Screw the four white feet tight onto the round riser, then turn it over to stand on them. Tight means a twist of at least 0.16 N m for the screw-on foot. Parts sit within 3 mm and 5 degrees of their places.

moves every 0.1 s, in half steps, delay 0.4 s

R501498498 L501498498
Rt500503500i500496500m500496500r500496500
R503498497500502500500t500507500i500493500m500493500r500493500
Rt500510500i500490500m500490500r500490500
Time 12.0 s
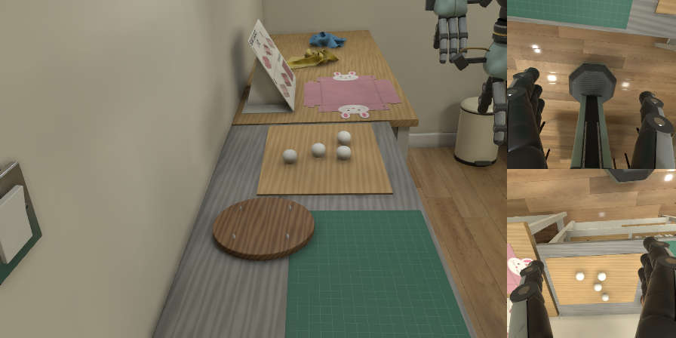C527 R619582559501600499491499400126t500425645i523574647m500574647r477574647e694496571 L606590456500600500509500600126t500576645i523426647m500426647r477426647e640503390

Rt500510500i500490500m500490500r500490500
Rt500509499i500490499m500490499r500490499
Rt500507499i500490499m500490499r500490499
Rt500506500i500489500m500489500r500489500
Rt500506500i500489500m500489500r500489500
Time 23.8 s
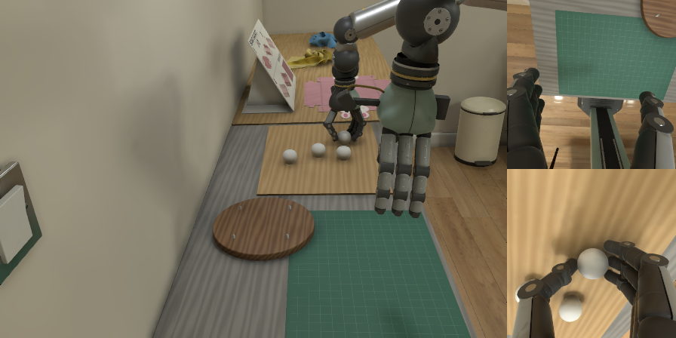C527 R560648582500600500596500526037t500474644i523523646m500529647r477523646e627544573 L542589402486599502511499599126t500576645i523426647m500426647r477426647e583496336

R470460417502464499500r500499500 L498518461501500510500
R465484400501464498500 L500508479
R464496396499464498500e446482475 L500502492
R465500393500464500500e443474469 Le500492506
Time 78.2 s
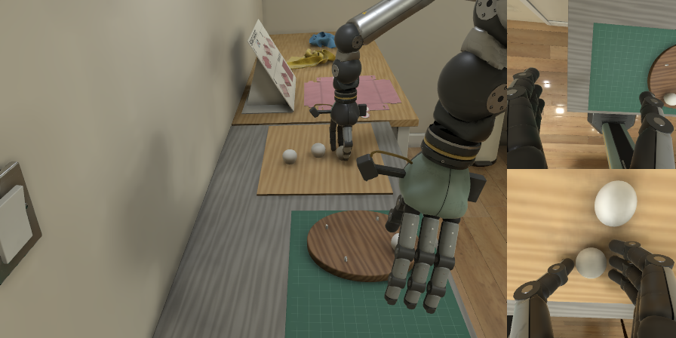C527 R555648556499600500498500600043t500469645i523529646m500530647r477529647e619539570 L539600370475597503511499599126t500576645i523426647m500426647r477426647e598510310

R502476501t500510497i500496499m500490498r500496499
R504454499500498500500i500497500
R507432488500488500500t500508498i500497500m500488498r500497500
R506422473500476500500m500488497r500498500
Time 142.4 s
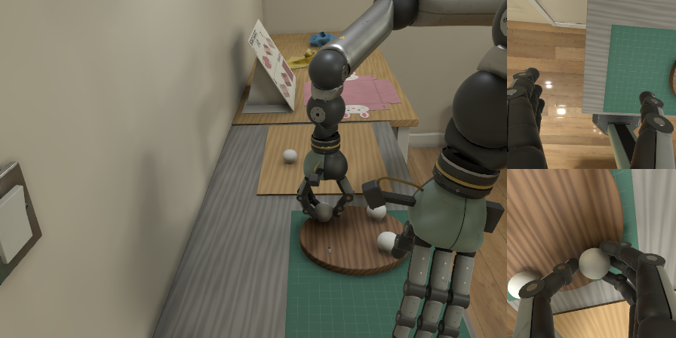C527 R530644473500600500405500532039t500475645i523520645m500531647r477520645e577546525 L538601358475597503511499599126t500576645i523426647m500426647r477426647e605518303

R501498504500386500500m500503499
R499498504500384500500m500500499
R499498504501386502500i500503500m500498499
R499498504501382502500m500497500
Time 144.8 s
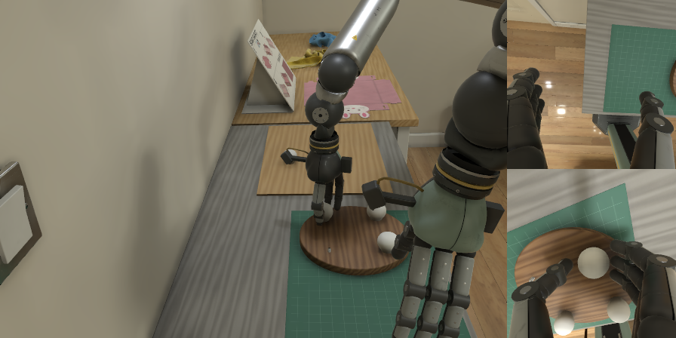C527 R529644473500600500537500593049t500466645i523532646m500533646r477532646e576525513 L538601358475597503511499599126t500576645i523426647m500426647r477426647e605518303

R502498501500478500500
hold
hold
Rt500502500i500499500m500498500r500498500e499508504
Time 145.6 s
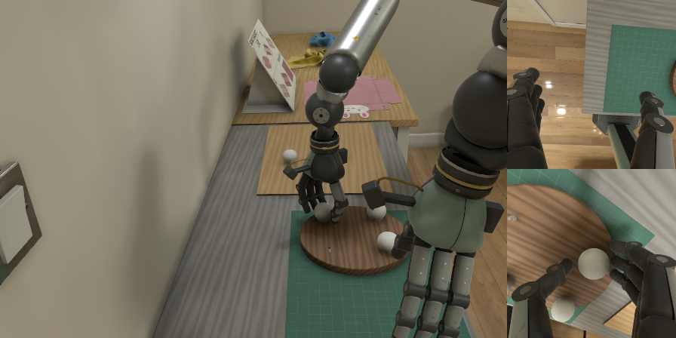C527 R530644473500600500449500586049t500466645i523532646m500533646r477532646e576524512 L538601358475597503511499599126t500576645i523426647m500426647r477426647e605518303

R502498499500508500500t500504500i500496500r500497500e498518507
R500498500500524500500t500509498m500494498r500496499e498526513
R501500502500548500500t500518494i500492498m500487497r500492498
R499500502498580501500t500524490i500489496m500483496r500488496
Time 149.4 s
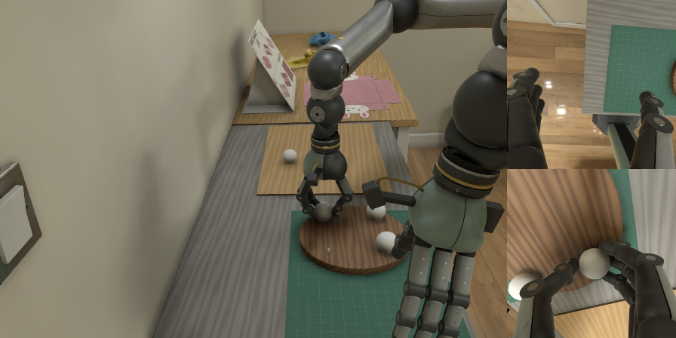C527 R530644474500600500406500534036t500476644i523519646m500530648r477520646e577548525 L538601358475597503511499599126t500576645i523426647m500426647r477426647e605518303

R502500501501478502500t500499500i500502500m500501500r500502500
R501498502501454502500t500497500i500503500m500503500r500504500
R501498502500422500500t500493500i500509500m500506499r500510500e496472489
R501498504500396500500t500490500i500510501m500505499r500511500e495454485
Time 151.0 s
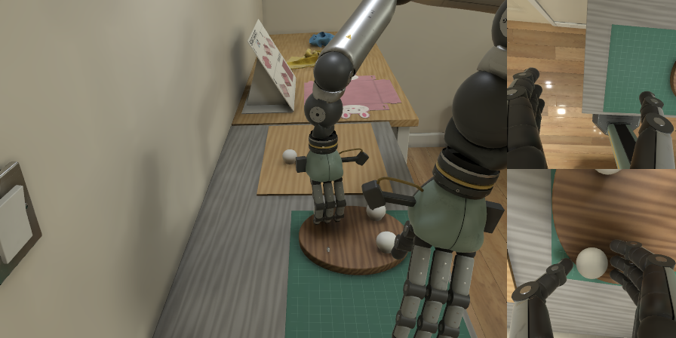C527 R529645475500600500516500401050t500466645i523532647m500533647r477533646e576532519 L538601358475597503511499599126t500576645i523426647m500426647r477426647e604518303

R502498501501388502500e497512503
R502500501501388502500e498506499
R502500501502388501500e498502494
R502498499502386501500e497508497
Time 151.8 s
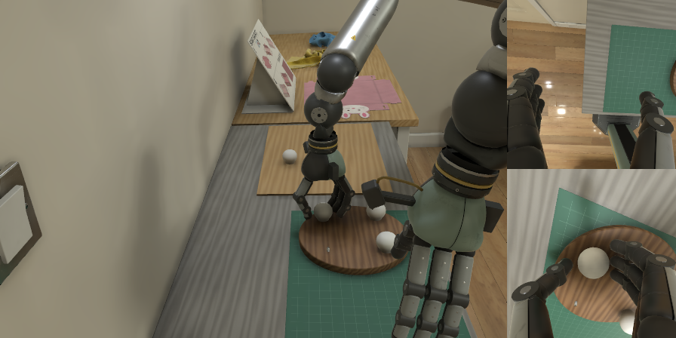C527 R528645474499600500594501533050t500466645i523532647m500533647r477533646e576525514 L538601359475597503511500599126t500576645i523426647m500426647r477426647e604518303

R505498503502388501500e499502496
R505498503502388501500e499502496
R502498501500400500500
R502500501500444500500
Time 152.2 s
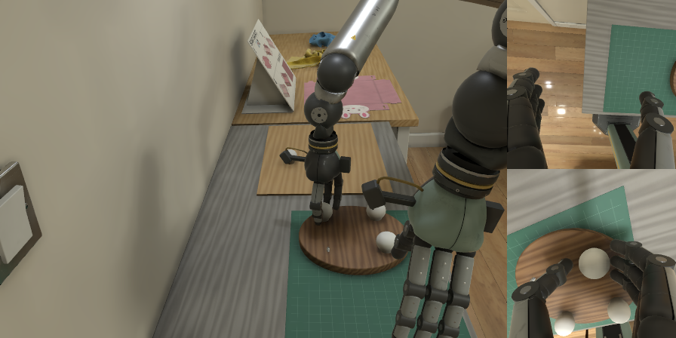C527 R529644474500600500528500596050t500466645i523532647m500533647r477533646e576525514 L538601358475597503511499599126t500576645i523426647m500426647r477426647e604518303

hold
hold
Ri500499500
R502498501499502498500t500504500i500496500m500496500r500496500e498514507
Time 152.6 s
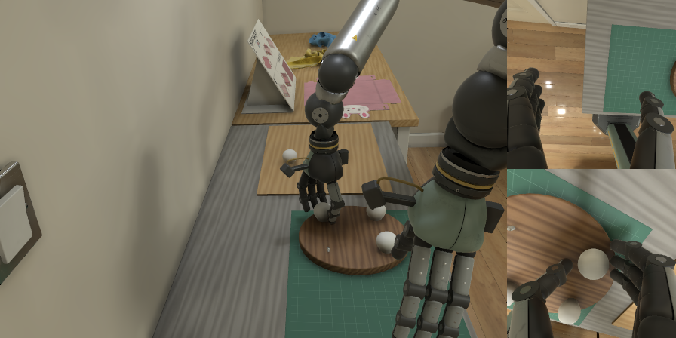C527 R529644474500600500455500589050t500466645i523532647m500533647r477533646e576525513 L538601358475597503511499599126t500576645i523426647m500426647r477426647e605518303

R502498501499504498500t500508500i500492500m500492500r500493500e497520509
R501498502500504500500t500510500i500495500m500490500r500490500e499516509
R502498501500504500500t500505500i500495500m500501500r500496500e498516507
R502498501500508500500t500505500i500495500m500502500r500496500e498516507
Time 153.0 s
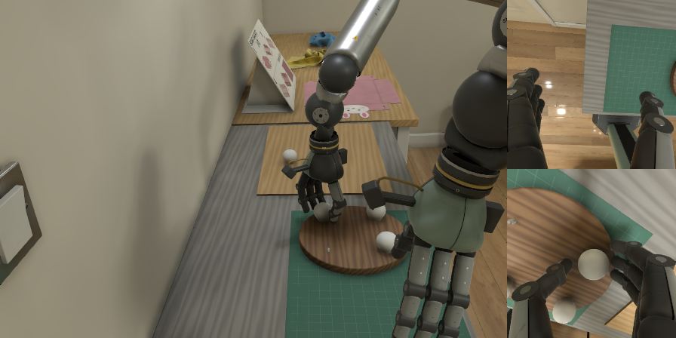C527 R529645474500600500452500588050t500466645i523532647m500533647r477533646e576524512 L538601358475597503511499599126t500576645i523426647m500426647r477426647e605518303

R502500501500526500500t500505499i500498500m500495499r500499500e499520511
R501500502500548500500t500515495i500494498m500488497r500494498
R499500502500580500500t500523491i500490497m500483496r500489497
R499500502498606501500i500490497
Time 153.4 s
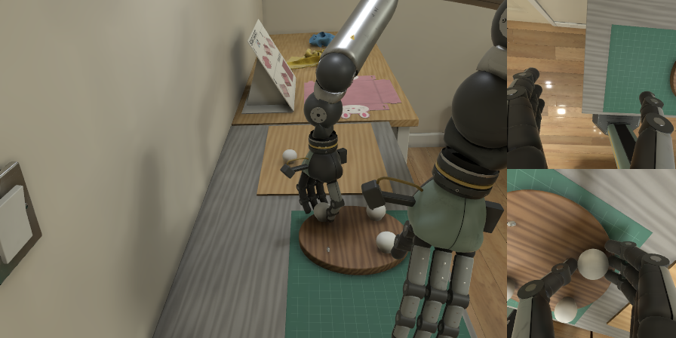C527 R529644474500600500454500589038t500473645i523526647m500529647r477525646e576527515 L538601358475597503511499599126t500576645i523426647m500426647r477426647e604518303

R499498504498618501500t500519493i500494498m500483496r500493498
R499498504500620500500i500498500m500481496
R499498504499618498500t500517494i500500501m500482496r500494499
R499498504498618501500t500515495i500501501m500483497r500495499e500524508
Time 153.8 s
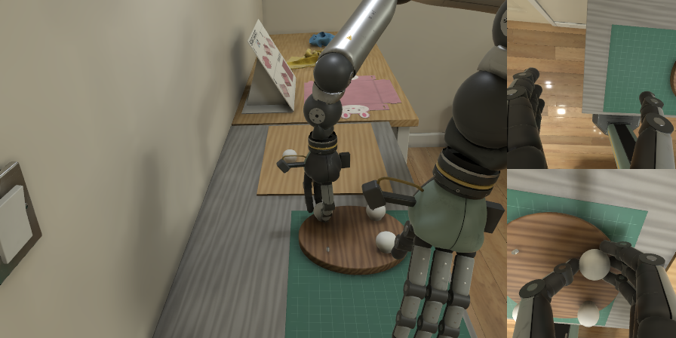C527 R529645474500600500489500599036t500476644i523519645m500530647r477520645e576532517 L538601358475597503511499599126t500576645i523426647m500426647r477426647e605518303

R502498506498620501500t500514495m500484496
R502498506498618501500t500512496i500501500m500484497r500496499
R502498506498620499500t500511497m500485497
R504498505500618500500i500502500
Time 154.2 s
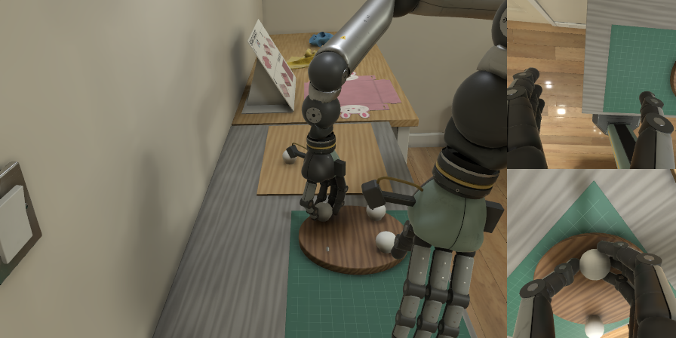C527 R528645474501600500577500563036t500477644i523516645m500530647r477520645e576539521 L538601358475597503511499599126t500576645i523426647m500426647r477426647e605518303

R506498505500616500500t500510497r500497499e501508502 Le495496504
R506498505500614500500m500486497e500502500
R506498505500612500500t500509497e500504500
R506498505498614501500e500498500 Le495500504
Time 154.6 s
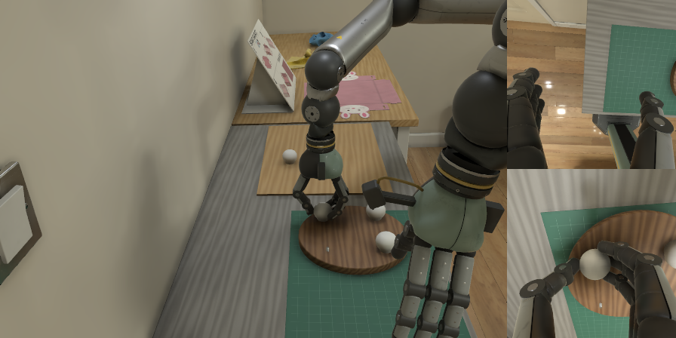C527 R528645475500600499598500479036t500477644i523517645m500530647r477521646e577545524 L538601358475597503511499599126t500576645i523426647m500426647r477426647e605518303

R505498503498616501500e501502502
R505498503498614501500e499502498 Le495498504
R506498500499612498500e497504497
R506498500499614498500e498498494 Le497496505
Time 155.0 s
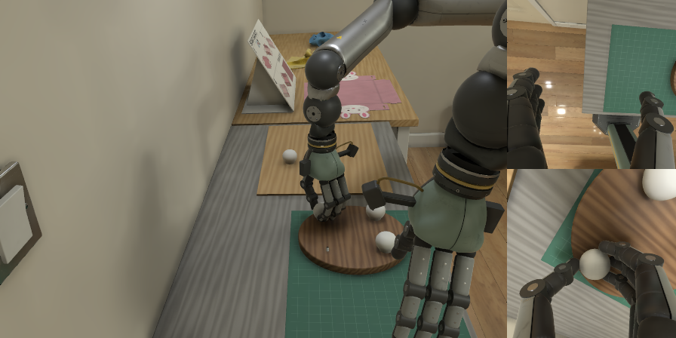C527 R529645476500600500558500419036t500476644i523518645m500530647r477521646e577546525 L538601358475597503511499599126t500576645i523426647m500426647r477426647e605518303

R506498498498612501500e499500496 Le497490505
R504498499498612501500t500511497i500499500e499498496 Le497492503
R504498499500614500500e498500494 Le497496503
R504498499500614500500e498496492
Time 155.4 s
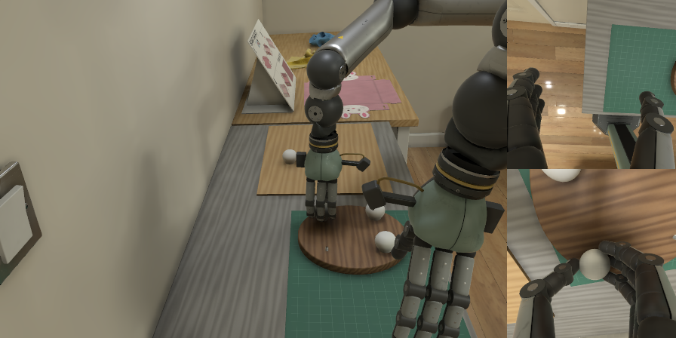C527 R529645476500600500476500403036t500476644i523519645m500530647r477521646e577546526 L538601358475597503511499599126t500576645i523426647m500426647r477426647e605518303

R503498497498614501500
R501498498498616499500e498522499
R502498499498598499500
R502498499500552500500t500509497
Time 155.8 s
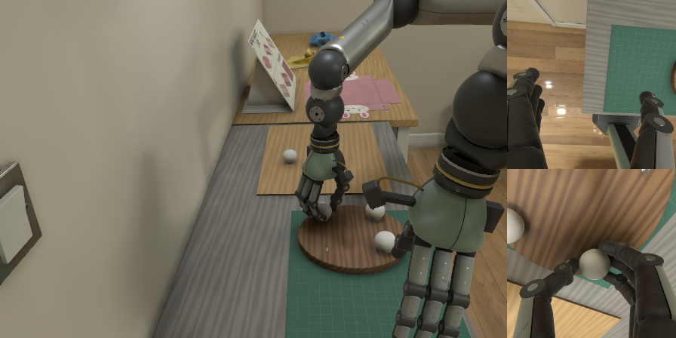C527 R530645475500600500407500464036t500476645i523518645m500530647r477521646e577546525 L538601358475597503511499599126t500576645i523426647m500426647r477426647e605517303

hold
hold
R502498501500500500500t500507498m500489498r500498500
R502498501500502500500t500503499m500496499r500499500
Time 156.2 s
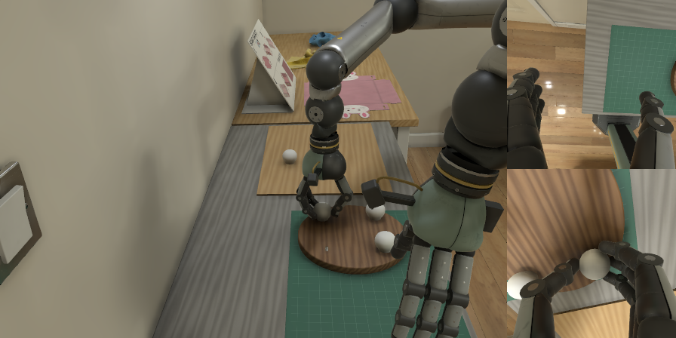C527 R530645474500600499407500536036t500476645i523518645m500530647r477521645e577549526 L538601358475597503511499599126t500576645i523426647m500426647r477426647e605517303

Rt500499500i500501500m500501500r500501500
R504498501500494500500
R504498501500474500500t500499500i500502500m500501500r500501500e496478493
R502498501500450500500t500499500r500501500e495466489
R501498502501420502500t500497500i500503500m500502500r500503500
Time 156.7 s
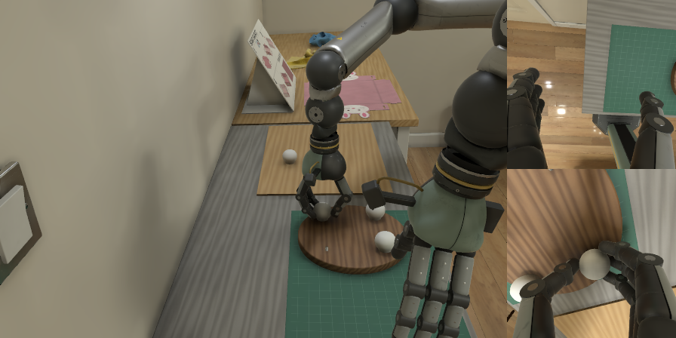C527 R530645474500600500408500538037t500476645i523518645m500530647r477521646e577549525 L538601358475597503511499599126t500576645i523426647m500426647r477426647e605517303

R501498504501396502500t500493500i500509501m500505500r500508500e498476492
R502500506500386500500t500491500i500511501r500511500
R497498505500384500500t500493500m500503499r500508500
R499498504500384500500t500496500i500506500m500500499
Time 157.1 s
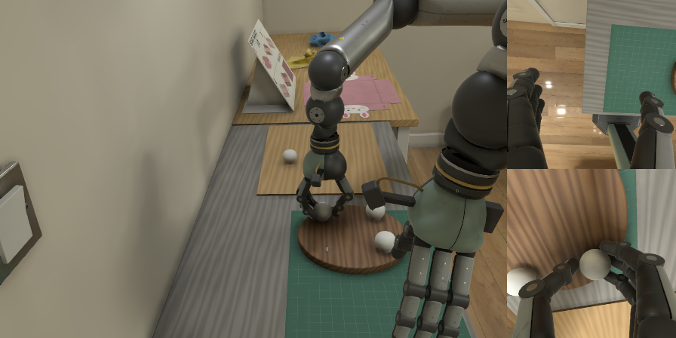C527 R530645474500600500403500526040t500475645i523520645m500532647r477522646e577545524 L538601358475597503511499599126t500576645i523426647m500426647r477426647e605517303

R499498504501384502500i500503500m500498499
R499498504501382502500m500497500r500500501e496474480
R501498502500382500500m500497500
R500498500500380500500e496470474
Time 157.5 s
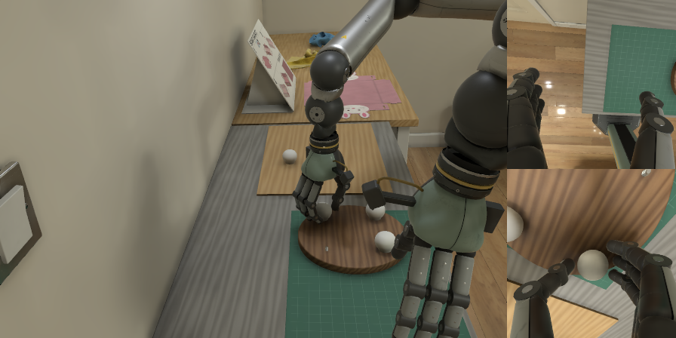C527 R530645475500600500413500451050t500468645i523528646m500536647r477530646e576540523 L538601358475597503511499599126t500576645i523426647m500426647r477426647e605517303

R501498502501382502500
R501498502501380502500m500499500
R502498501501384502500e498472471
R502498499501382502500
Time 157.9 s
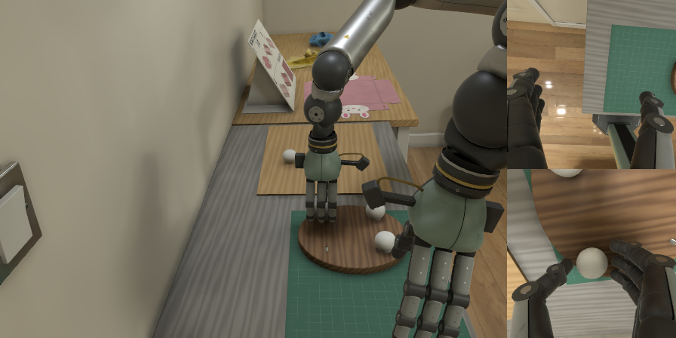C527 R529645475500600500493500400050t500466645i523532646m500534646r477533647e576534520 L538601358475597503511499599126t500576645i523426647m500426647r477426647e605517303

R502498499500384500500e498492486
R502498499500384500500e498510499
R502500501501388502500e498508499
R502498501501388502500e499502496
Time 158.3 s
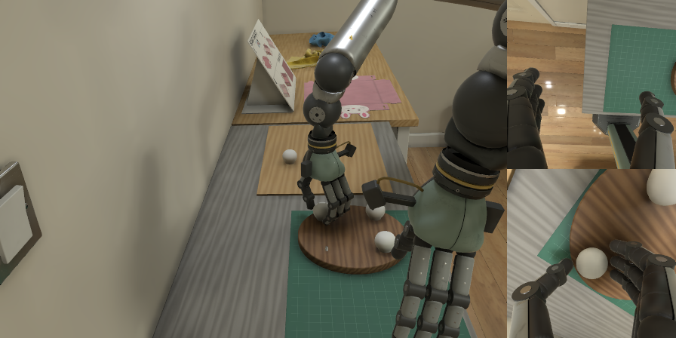C527 R529645475500600500573500431049t500466645i523532646m500533647r477533647e576527516 L538601358475597503511499599126t500576645i523426647m500426647r477426647e605517303

R502498499501386502500e499502496
R502498499501386502500e498508499
R504498501501386502500e498500494
R504498501500386500500e498500494
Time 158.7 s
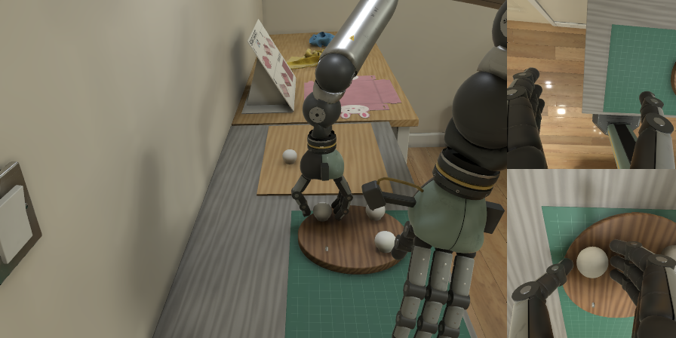C527 R528645475500600500599500510049t500466645i523532646m500533647r477533647e576526514 L538601358475597503511499599126t500576645i523426647m500426647r477426647e605517303

R504498501500386500500e499502496
R502500501501384502500e498506499
R503500503501386502500e499500496
R505498503501404502500
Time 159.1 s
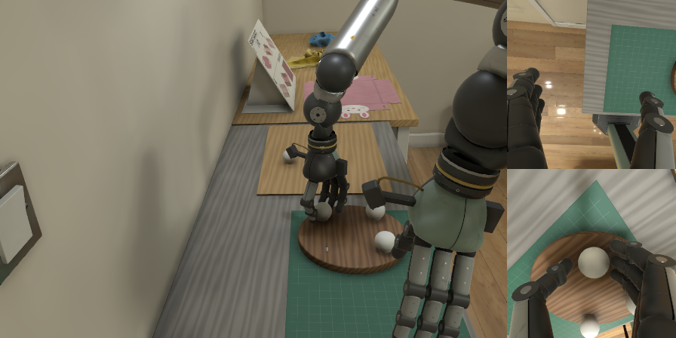C527 R529645475500600500558500581049t500466645i523532646m500533647r477533647e576526514 L538601358475597503511499599126t500576645i523426647m500426647r477426647e605517303

R504498501500448500500
hold
R501498502
hold
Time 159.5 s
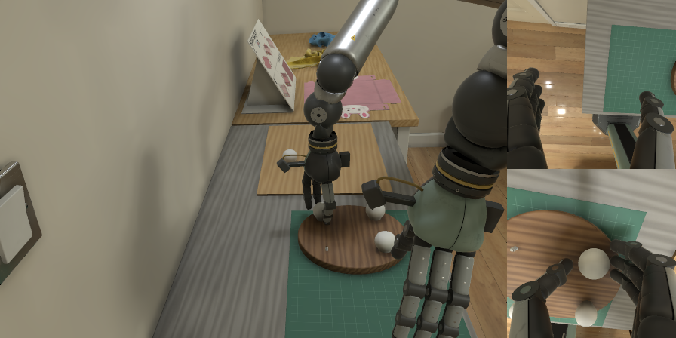C527 R529645475500600500476500597049t500466645i523532646m500533647r477533647e576525514 L538601358475597503511499599126t500576645i523426647m500426647r477426647e605517303

hold
R502498501501502502500t500501500m500499500r500499500e499508502
Rt500504500i500496500m500496500r500495500e498514507
R502500501500502500500t500508500i500493500m500492500r500492500
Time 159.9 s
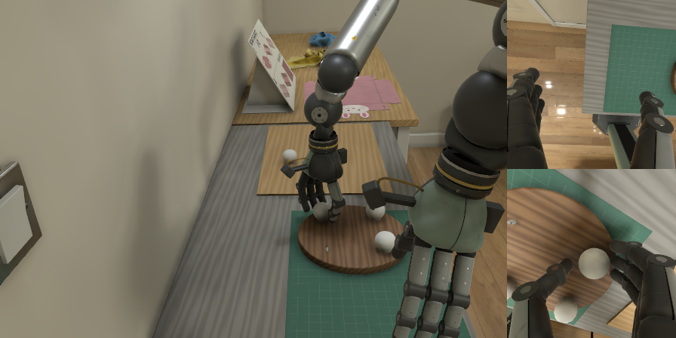C527 R529645475500600500455501589049t500466645i523532646m500533647r477533647e576524513 L538601358475597503511499599126t500576645i523426647m500426647r477426647e605517303

R501500502500504500500t500505500i500491500m500490500r500495500e498516507
R502498501500504500500t500505500i500496500m500501500r500494500e499516509
R502498501500508500500t500505500i500496501m500502500r500495500e499518509
R502498499500526500500t500504499i500499500m500496499r500498499e498528515
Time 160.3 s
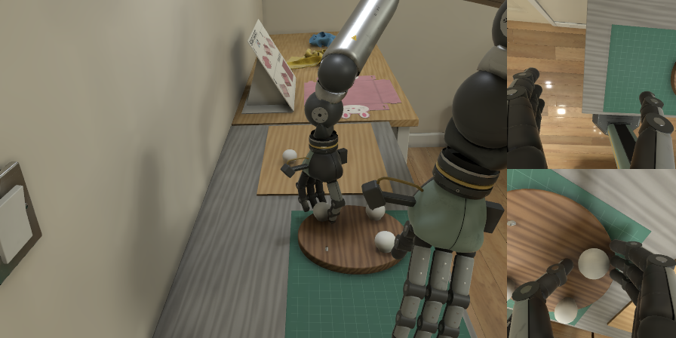C527 R529645475500600500456500590048t500467645i523531646m500532647r477531647e576525514 L538601358475597503511499599126t500576645i523426647m500426647r477426647e605517303

R501498502500548500500t500513496i500494499m500489498r500494498e498542521
R499500502500580500500t500522491i500489496m500484496r500490496
R499502502498606501500m500484496r500490497
R497500505498614501500i500492498m500482496
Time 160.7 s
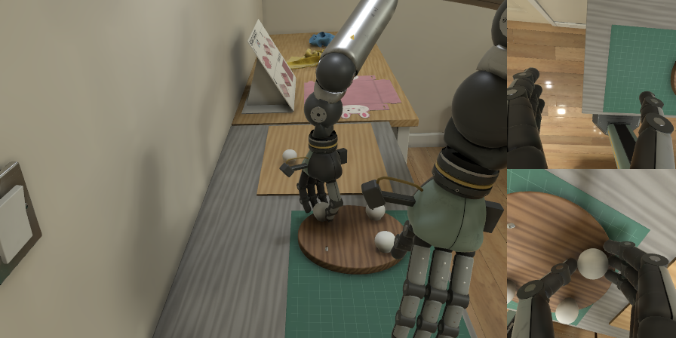C527 R529645475500600500458500591039t500472645i523525646m500529647r477525647e576528516 L538601358475597503511499599126t500576645i523426647m500426647r477426647e605517303

R498500507500618500500t500518494i500498500r500494499
R498500507500618500500t500516495i500500501m500483496e499526502
R500500506498618501500t500515495r500495499
R500500506498618501500t500513496i500501500m500484496r500496499
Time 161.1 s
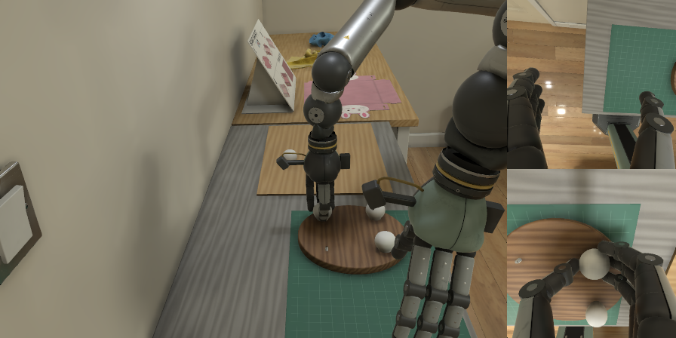C527 R528645474500600500503500600035t500477644i523517644m500529647r477519645e576536520 L538601358475597503511499599126t500576645i523426647m500426647r477426647e605517303

R502500508498618501500t500512496i500501500m500485497r500497499
R502500508498618501500t500511497m500486497e500520508
R504500507498620501500t500510497e501504502 Le497496503
R504500505498618501500e502502501
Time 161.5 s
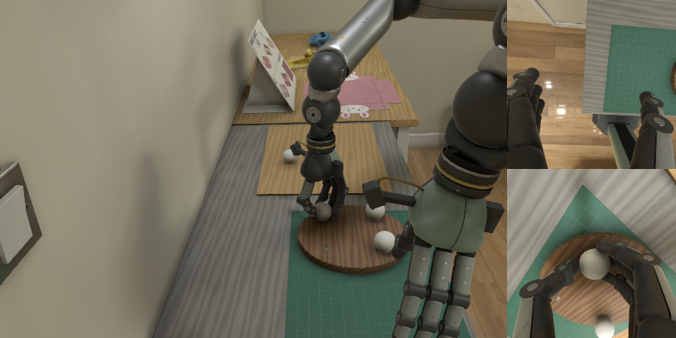C527 R528645475500600501586500552035t500477644i523515645m500529647r477519645e576542523 L538601358475597504511499599126t500576645i523426647m500426647r477426647e605517303

R504500505498616501500i500501500r500497499e500504500 Le497498503
R506500505498616501500t500509497m500486497e500506500 Le497498503
R506500505500614500500e499500498 Le494506502
R505500503498612501500e499500498 Le494504502
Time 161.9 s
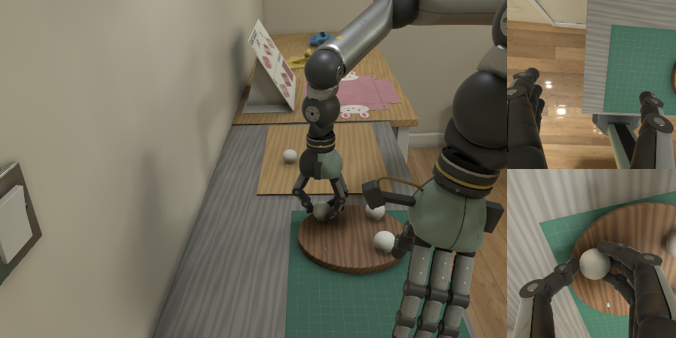C527 R528645476500600500594500466035t500477644i523516645m500530647r477519645e577546525 L538601358475597503511499599126t500576645i523426647m500426647r477426647e605517303

R507500502498612501500e500502500 Le496502501
R506500500498614501500e499502498 Le496502501
R506500498498614499500e498498494 Le496502501
R506500498498612499500e497500497
